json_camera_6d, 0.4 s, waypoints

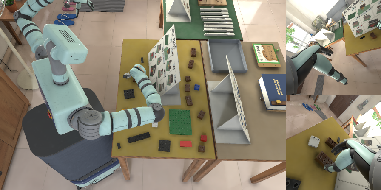R -31 -119 1460, 0 52 86, 10 -85 51, 45, tips 12 11 104, 18 68 105, 4 68 105. L -338 -486 1333, 0 52 86, -86 44 -26, 81, tips 13 10 103, 18 -89 104, 3 -90 105. Base. Camera 2014, 0 -52 -86
{"right": {"position": [-0.031, -0.119, 1.460], "rotation": [-0.995, -0.083, 0.047, 0.096, -0.852, 0.514], "gripper": 0.045, "thumb": [0.012, 0.011, 0.104], "index": [0.018, 0.068, 0.105], "middle": [0.004, 0.068, 0.105]}, "left": {"position": [-0.338, -0.486, 1.333], "rotation": [0.508, 0.738, -0.445, -0.861, 0.436, -0.260], "gripper": 0.081, "thumb": [0.013, 0.010, 0.103], "index": [0.018, -0.089, 0.104], "middle": [0.003, -0.090, 0.105]}, "base": [0.000, 0.000, 0.000]}

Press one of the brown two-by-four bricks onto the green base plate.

{"right": {"position": [-0.031, -0.106, 1.480], "rotation": [-0.995, -0.083, 0.047, 0.096, -0.852, 0.514], "gripper": 0.035, "thumb": [0.012, 0.016, 0.104], "index": [0.018, 0.063, 0.105], "middle": [0.004, 0.063, 0.105]}, "left": {"position": [-0.338, -0.486, 1.333], "rotation": [0.508, 0.738, -0.445, -0.861, 0.436, -0.260], "gripper": 0.081, "thumb": [0.013, 0.010, 0.103], "index": [0.018, -0.089, 0.104], "middle": [0.003, -0.090, 0.105]}, "base": [0.000, 0.000, 0.000]}
